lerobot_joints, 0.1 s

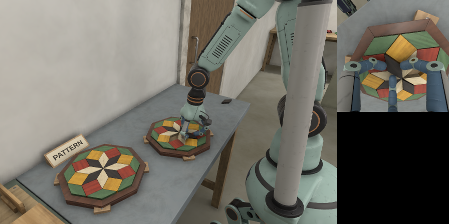R joints -26 5 137 -10 26 -11, 274 143 28, 5 3 -100, 71 70 5, 32, tips 0 -24 132, 22 13 132, -20 11 133. Torso joints 216. Base. Camera -164 699 525, 62 -61 -49, -69 -72 3
{"j1.pos": -25.8, "j2.pos": 5.0, "j3.pos": 137.2, "j4.pos": -9.5, "j5.pos": 25.9, "j6.pos": -11.1, "grip.pos": 23, "thumb_x.pos": 0.0, "thumb_y.pos": -23.7, "thumb_z.pos": 132.2, "index_x.pos": 22.2, "index_y.pos": 12.6, "index_z.pos": 132.3, "middle_x.pos": -20.2, "middle_y.pos": 11.1, "middle_z.pos": 132.6, "t1.pos": 216.4, "forward.pos": 0.0, "left.pos": 0.0, "turn_left.pos": 0.0}

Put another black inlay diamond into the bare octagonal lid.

{"j1.pos": -25.7, "j2.pos": 5.0, "j3.pos": 137.1, "j4.pos": -9.6, "j5.pos": 25.8, "j6.pos": -11.1, "grip.pos": 12, "thumb_x.pos": 0.0, "thumb_y.pos": -23.2, "thumb_z.pos": 131.5, "index_x.pos": 17.3, "index_y.pos": 9.5, "index_z.pos": 129.3, "middle_x.pos": -18.8, "middle_y.pos": 11.8, "middle_z.pos": 132.2, "t1.pos": 216.4, "forward.pos": 0.0, "left.pos": 0.1, "turn_left.pos": 0.0}
